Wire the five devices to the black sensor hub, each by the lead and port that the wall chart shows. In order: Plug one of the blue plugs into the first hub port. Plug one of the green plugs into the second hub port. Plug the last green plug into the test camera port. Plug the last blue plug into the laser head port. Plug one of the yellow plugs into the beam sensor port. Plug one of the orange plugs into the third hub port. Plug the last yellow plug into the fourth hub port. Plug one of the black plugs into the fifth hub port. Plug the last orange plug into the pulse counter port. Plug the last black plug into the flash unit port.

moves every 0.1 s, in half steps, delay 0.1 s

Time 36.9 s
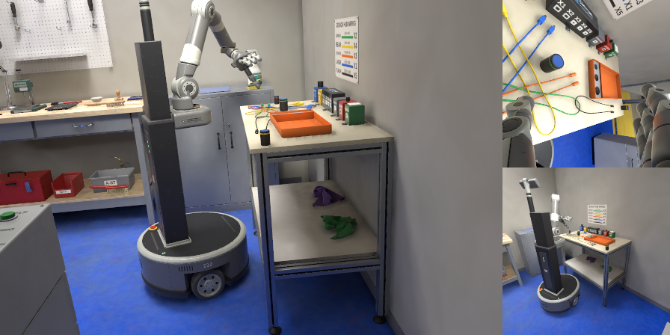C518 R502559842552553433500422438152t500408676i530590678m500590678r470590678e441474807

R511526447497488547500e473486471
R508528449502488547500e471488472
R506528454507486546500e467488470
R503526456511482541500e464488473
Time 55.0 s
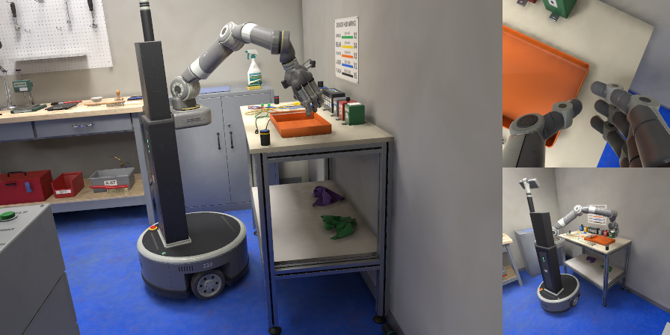C518 R551578663541590514538497408035t500472676i530525680m500530680r470529680e478508740

R496502384502578482500i500515498m500515497r500514498
R496502384498578480500t500493499m500505498
R497502385495578480500t500498500m500501499e522526504
R499504384492578483500
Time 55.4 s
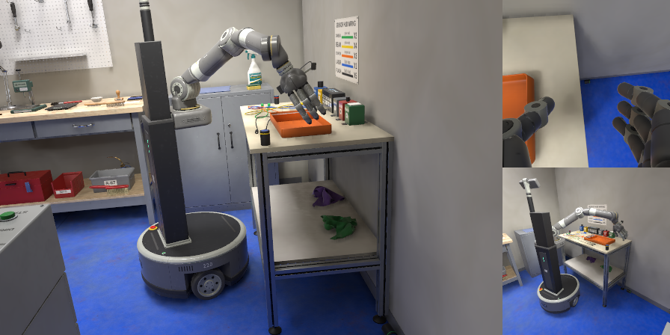C518 R550579636552585490483499402098t500439676i530556678m500560679r470557678e478513735

R502506387489578483500
R501508401489566485500m500499500
R502508419491550490500t500501500
R502506441490534493500
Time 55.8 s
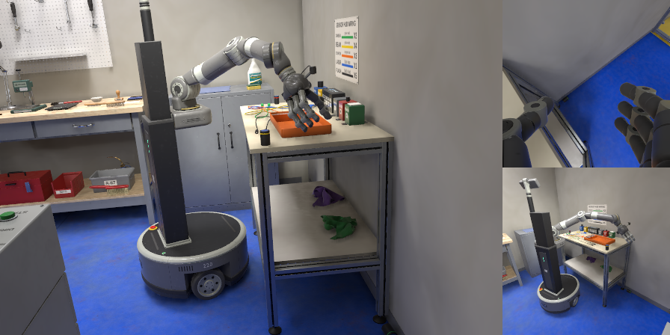C518 R550580611547578458433501425098t500438676i530558678m500560678r470559678e484524733

R502504458493520495500
R501500477
hold
hold
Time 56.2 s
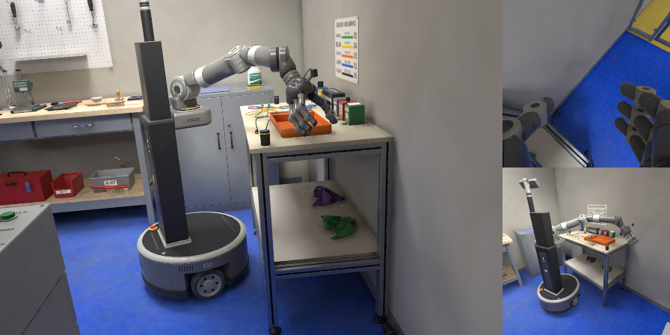C518 R550581601541575448422501438097t500439676i530558678m500559678r470559678e484532728

hold
hold
hold
R495484524
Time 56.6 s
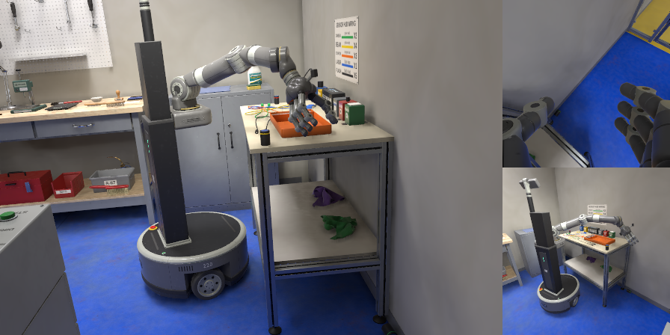C518 R550581601542574448422500438097t500439676i530558678m500559678r470559678e485531729

R488468552499498499500
R481462580497494500500e521430587
R478470594500492503500e509424595
R476478607501490501500e495418597
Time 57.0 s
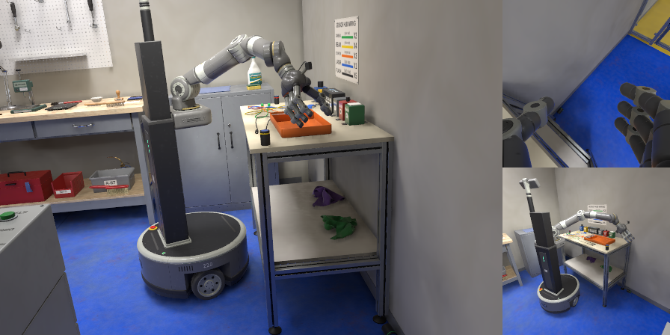C518 R547575614544573448424500435097t500439676i530558678m500559678r470559678e487521742

R471482616501488501500
R470488623501488501500
R471494625503488503500
R471496625503486503500
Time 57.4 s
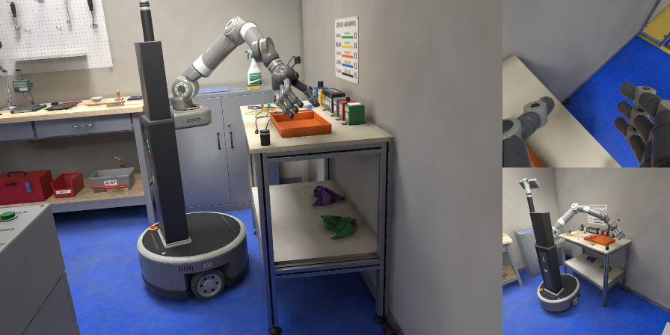C518 R541572640549573452430500429097t500439676i530558678m500559678r470559678e483501764

R471496625501486501500e442434581
R470496623501488501500
R473496621503488503500
R474494608503488503500
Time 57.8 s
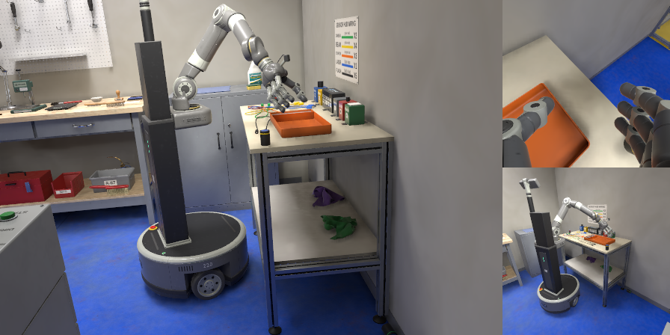C518 R534571668553573456437499422097t500439676i530558678m500559678r470559678e469485783

R479492593501490501500
R484494572501494501500
R488496552501496501500
R495498530
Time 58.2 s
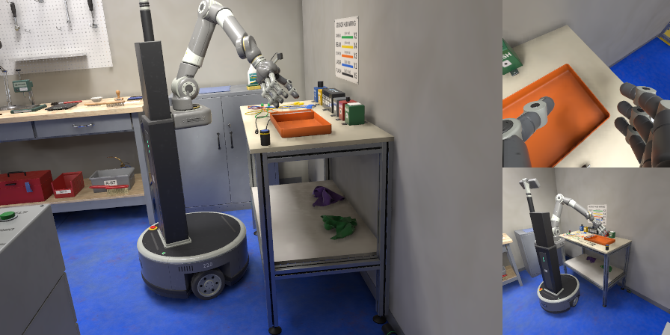C518 R530570687555573460442499419097t500439676i530558678m500559678r470559678e452476793

R497498511
hold
hold
hold
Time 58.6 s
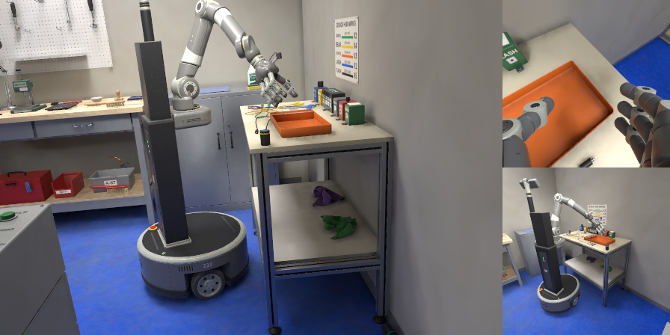C518 R529569690555574460442499418097t500439676i530558678m500559678r470559678e448474794

B500500502
B500500507
B500500516
B500500524
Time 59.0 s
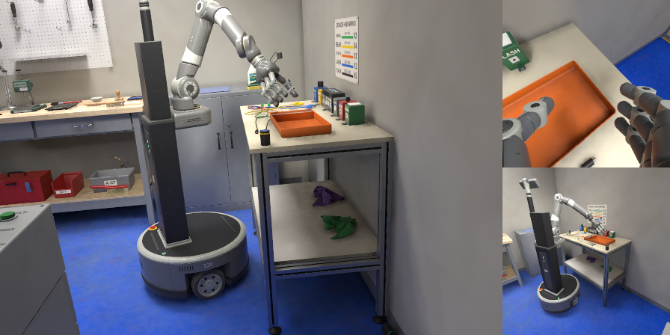C518 R530569692555574461443499418097t500439676i530558678m500559678r470559678e448474795

R501500501 B500500532
R501500501 B500500539
R501500501 B500500546
B500500552
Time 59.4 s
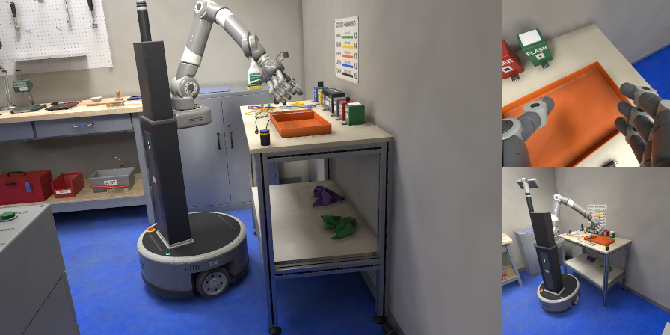C518 R539569707559574468453499412097t500439676i530558678m500559678r470559678e446474800

R501500501 B500500558
B500500564
R500500503500498500500 B500500569
B500500573
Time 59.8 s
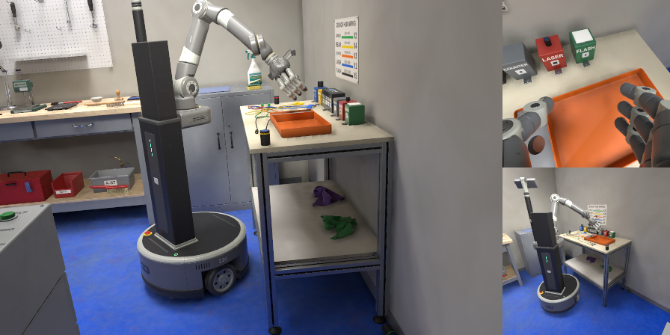C518 R550569735564574479470499405097t500439676i530558678m500559678r470559678e442475808

B500500575
B500500578
B500500579
B500500581
